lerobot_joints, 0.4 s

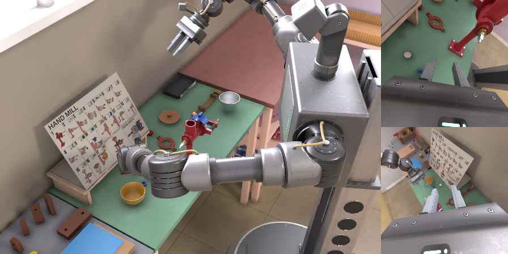R joints 112 66 -78 131 -66 1 -55, 511 -272 1112, 60 45 -66, 60 -80 0, 32. L joints 88 13 -120 73 -23 38 -108, 549 -24 797, -26 -68 -69, -97 17 19, 40. Torso joints 659. Base. Camera 318 1047 1908, 8 -75 -65, -99 -10 0
{"right_j1.pos": 111.5, "right_j2.pos": 66.2, "right_j3.pos": -78.3, "right_j4.pos": 130.5, "right_j5.pos": -65.7, "right_j6.pos": 1.3, "right_j7.pos": -55.2, "right_grip.pos": 30, "left_j1.pos": 87.6, "left_j2.pos": 12.5, "left_j3.pos": -119.7, "left_j4.pos": 73.1, "left_j5.pos": -22.6, "left_j6.pos": 37.6, "left_j7.pos": -107.8, "left_grip.pos": 37, "t1.pos": 658.7, "forward.pos": 0.0, "left.pos": 0.0, "turn_left.pos": 0.0}

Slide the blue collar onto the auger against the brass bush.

{"right_j1.pos": 111.5, "right_j2.pos": 66.2, "right_j3.pos": -78.3, "right_j4.pos": 130.5, "right_j5.pos": -65.7, "right_j6.pos": 1.3, "right_j7.pos": -55.2, "right_grip.pos": 30, "left_j1.pos": 93.7, "left_j2.pos": 4.9, "left_j3.pos": -125.5, "left_j4.pos": 71.2, "left_j5.pos": -31.1, "left_j6.pos": 30.8, "left_j7.pos": -104.9, "left_grip.pos": 37, "t1.pos": 658.7, "forward.pos": 0.0, "left.pos": 0.0, "turn_left.pos": 0.0}
